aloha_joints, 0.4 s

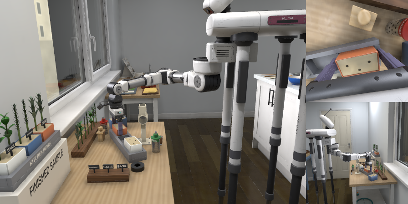R joints 57 86 -94 111 85 -87 -159, 707 -13 62, 0 0 -100, 54 -84 0, 110. Torso joints 669. Base. Camera 320 1207 539, 15 -96 -25, -99 -15 -3
[0.995, 1.507, -1.641, 1.929, 1.483, -1.524, -2.770, 1.00, 0.669, 0.000, 0.000, 0.000]

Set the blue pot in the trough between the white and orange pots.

[0.997, 1.549, -1.602, 1.936, 1.535, -1.546, -2.764, 1.00, 0.668, 0.000, 0.000, 0.000]
